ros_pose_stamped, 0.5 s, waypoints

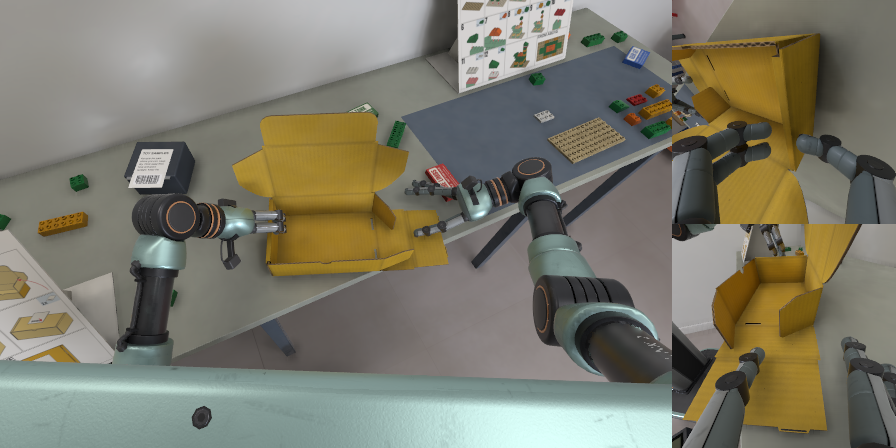R 512 -179 38, -15 89 -44, 98 17 0, 101, tips 0 -31 156, 12 71 149, -12 101 130. L 456 148 77, 39 -49 -78, 9 87 -49, 24, tips 0 21 129, 12 -20 130, -12 -20 131. Base. Head 2 60. Camera 119 0 683, 50 2 -87, 3 -100 0
right_pose: {position: {x: 0.5115, y: -0.1791, z: 0.0378}, orientation: {x: -0.545, y: -0.650, z: -0.342, w: 0.406}}
right_gripper: {position: 0.1005}
right_thumb: {thumb_x: 0.0000, thumb_y: -0.0315, thumb_z: 0.1561}
right_index: {index_x: 0.0115, index_y: 0.0714, index_z: 0.1494}
right_middle: {middle_x: -0.0115, middle_y: 0.1009, middle_z: 0.1297}
left_pose: {position: {x: 0.4561, y: 0.1478, z: 0.0769}, orientation: {x: -0.009, y: 0.944, z: -0.259, w: 0.202}}
left_gripper: {position: 0.0238}
left_thumb: {thumb_x: 0.0000, thumb_y: 0.0209, thumb_z: 0.1292}
left_index: {index_x: 0.0115, index_y: -0.0199, index_z: 0.1303}
left_middle: {middle_x: -0.0115, middle_y: -0.0202, middle_z: 0.1309}
base: {forward: 0.0000, left: 0.0000, turn_left: 0.000}
head: {pan: 0.034, tilt: 1.047}

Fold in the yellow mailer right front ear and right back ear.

right_pose: {position: {x: 0.5118, y: -0.1779, z: 0.0378}, orientation: {x: -0.545, y: -0.650, z: -0.341, w: 0.405}}
right_gripper: {position: 0.0994}
right_thumb: {thumb_x: 0.0000, thumb_y: -0.0304, thumb_z: 0.1557}
right_index: {index_x: 0.0115, index_y: 0.0703, index_z: 0.1501}
right_middle: {middle_x: -0.0115, middle_y: 0.1007, middle_z: 0.1300}
left_pose: {position: {x: 0.4498, y: 0.1612, z: 0.0959}, orientation: {x: -0.027, y: 0.906, z: -0.412, w: 0.091}}
left_thumb: {thumb_x: 0.0000, thumb_y: 0.0208, thumb_z: 0.1292}
left_index: {index_x: 0.0115, index_y: -0.0201, index_z: 0.1298}
left_middle: {middle_x: -0.0115, middle_y: -0.0200, middle_z: 0.1308}
base: {forward: 0.0001, left: 0.0000, turn_left: 0.000}
